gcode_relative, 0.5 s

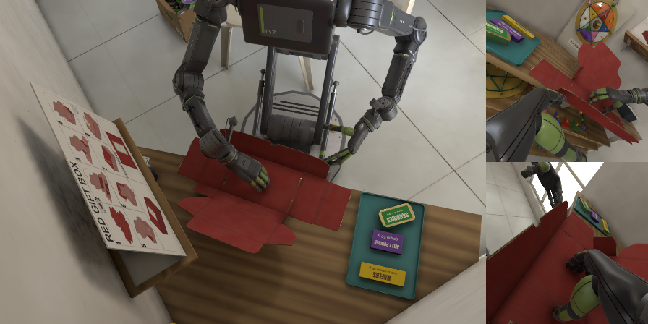R 475 -31 857, 3 1 -100, 15 99 1, 79, tips 13 0 124, 21 93 126, 3 94 125, -13 95 121, -27 93 108. L 323 187 886, 19 -95 -25, -96 -23 13, 96, tips 15 12 123, 21 -106 124, 4 -106 125, -13 -107 122, -28 -103 103. Base. Camera 1025 225 2315, -37 -19 -91, -25 96 -9

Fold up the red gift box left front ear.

T1 G91 G1 X0.5 Y0.3 Z-0.3 A0.0 B0.0 C0.0 S77.2
T2 G91 G1 X55.7 Y-10.9 Z25.7 A0.9 B1.0 C-11.0 S96.0
